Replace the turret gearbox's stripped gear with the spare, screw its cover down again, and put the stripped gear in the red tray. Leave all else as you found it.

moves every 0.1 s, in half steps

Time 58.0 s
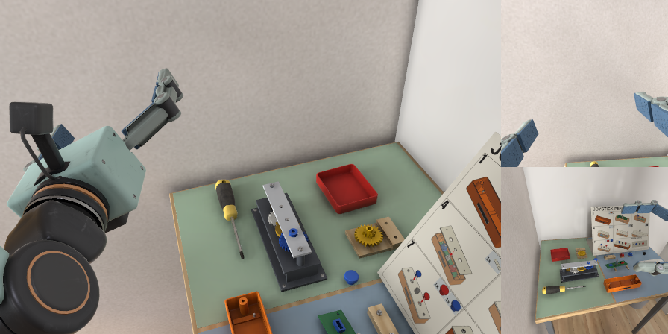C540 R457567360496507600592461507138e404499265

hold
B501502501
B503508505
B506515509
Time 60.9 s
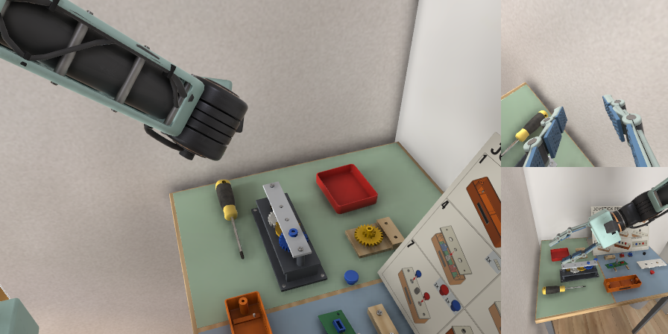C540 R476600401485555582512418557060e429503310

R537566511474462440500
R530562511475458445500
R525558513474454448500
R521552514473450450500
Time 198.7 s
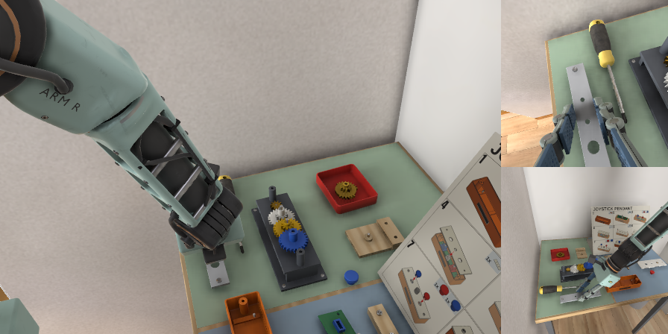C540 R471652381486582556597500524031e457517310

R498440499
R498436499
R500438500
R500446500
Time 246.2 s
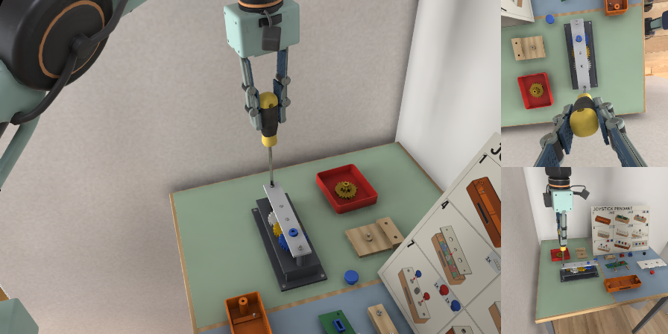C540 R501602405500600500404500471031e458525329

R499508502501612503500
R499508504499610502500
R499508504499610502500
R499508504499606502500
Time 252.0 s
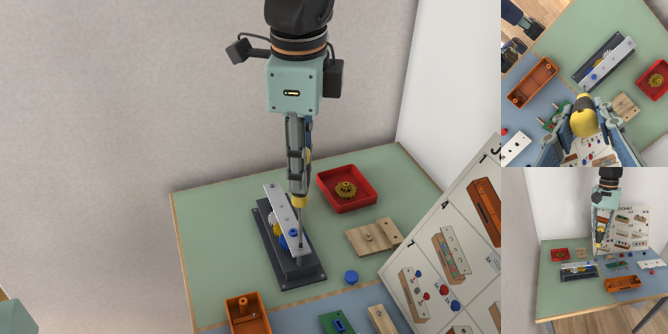C540 R511601366500600500535500594031e444510313

R501510503502610501500
R501510503502610501500
R501510503501608503500
R501510503502602501500
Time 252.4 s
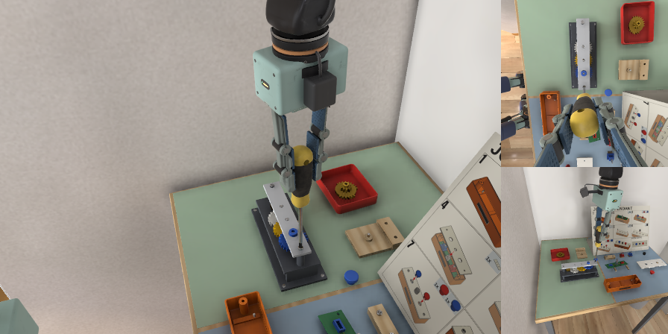C540 R512601366500600500593500538031e442510317

R499510502500564500500
R500510500500524500500
hold
hold
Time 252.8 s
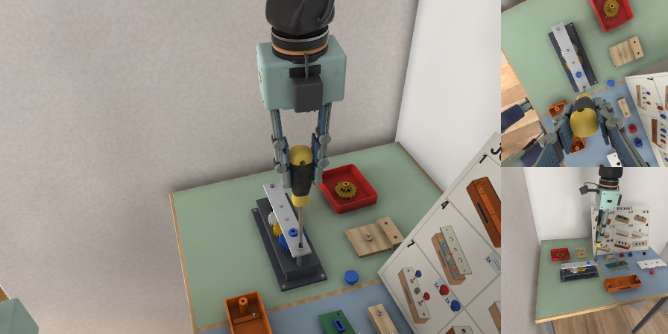C540 R511601366500600500599500510031e441510318

R500500500
R500490500500494500500
R500488500500456500500
R499492502500414500500
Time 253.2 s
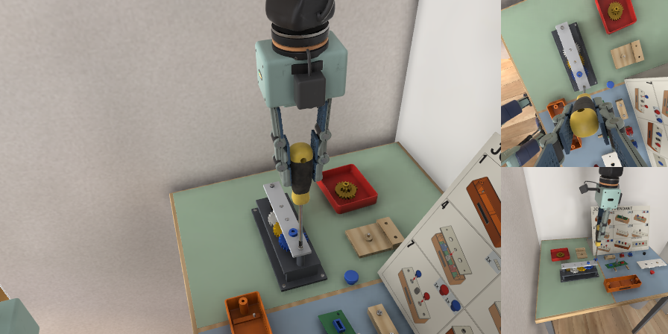C540 R511600366500600500597500524031e441510317

R499500502500398500500
R500500500500396500500
R498500499500394500500
R497500501500392500500
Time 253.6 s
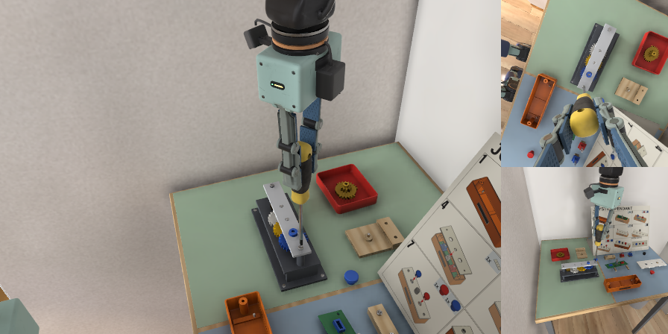C540 R511600367500600500552500586031e443510314

R497500501500392500500
R498500499500394500500
R499500497500396500500e513502481
R498500499500394500500
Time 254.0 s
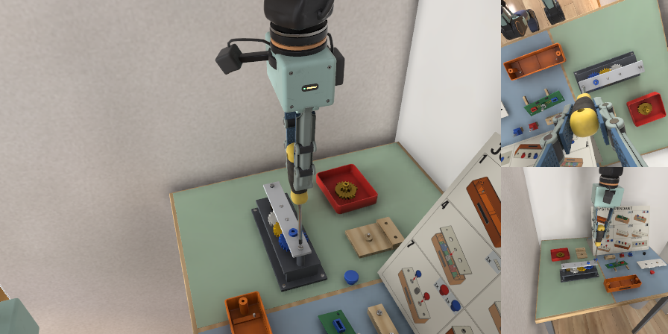C540 R511600367500600500473500596031e445510311

R499498497500394500500
R499498497500394500500
R501500498501394498500
R501500498501394498500
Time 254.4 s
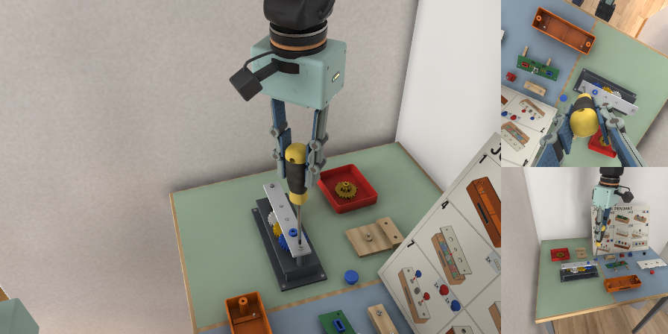C540 R511600366499600500417499556031e447511308

R500500500498394499500
R501500498498392499500
R503500499500394500500
R501498498500394500500e519508477
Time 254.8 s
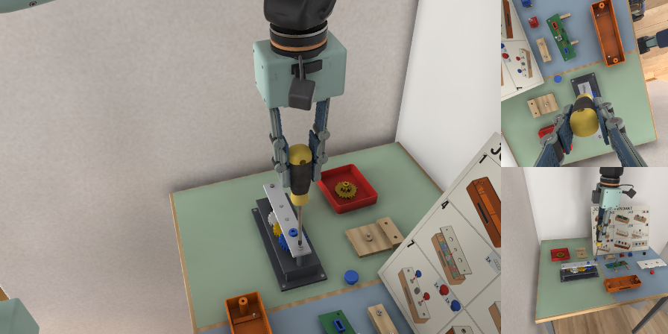C540 R511600366500600500405500469031e450512305

R501498498500392500500
R503500499500394500500
R502500501500394500500
R502500501500394500500
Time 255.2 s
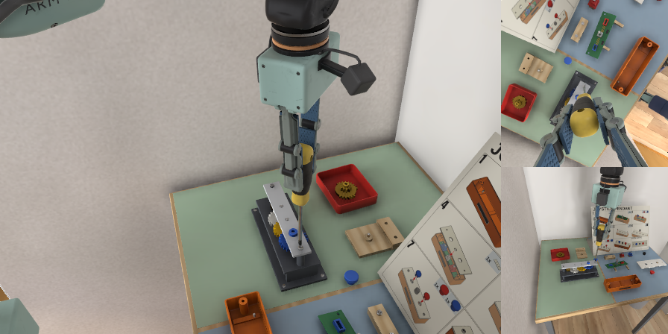C540 R511600366500600500457499410031e455514300

R502500501501392498500
R502502501500400500500
R500510500500438500500
R500516500500486500500
